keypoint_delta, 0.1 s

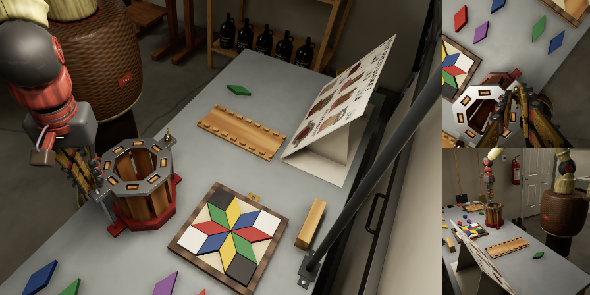R -243 500 346, 0 100 1, -100 0 -10, 14. Base. Camera 719, 2 75 66, 100 -3 0

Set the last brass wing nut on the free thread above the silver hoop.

R500508500487500498515500500 B500500500
